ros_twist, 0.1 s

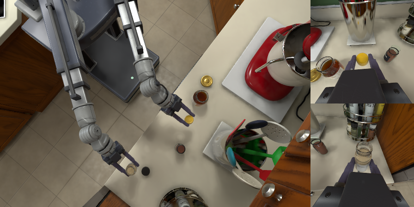R 652 -482 1021, 80 -13 -58, -14 -99 3, 42. L 722 -173 1023, 82 6 -57, 8 -100 2, 38. Camera 650 -319 1887, -10 13 -99, 80 60 0

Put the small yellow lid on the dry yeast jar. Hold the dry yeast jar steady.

right_twist: {linear: {x: -0.005, y: 0.061, z: -0.010}, angular: {x: -0.13, y: 0.00, z: 0.20}}
right_gripper: {position: 0.032}
left_twist: {linear: {x: 0.013, y: -0.101, z: 0.029}, angular: {x: -0.12, y: -0.21, z: -0.66}}
left_gripper: {position: 0.000}
